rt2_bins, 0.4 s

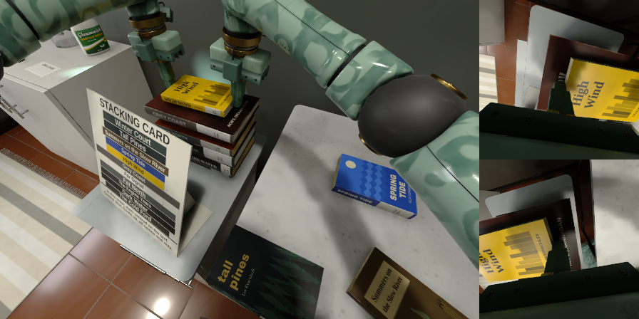R 620 77 909, 4 7 -100, -29 -95 -8, 0. L 669 262 906, -2 -7 -100, -28 -96 8, 0. Base. Head 9 52. Camera 225 12 1189, 61 9 -78, 15 -99 0

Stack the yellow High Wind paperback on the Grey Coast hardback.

0 128 128 124 128 128 128 255 128 128 124 128 128 128 255 128 128 128 128 128
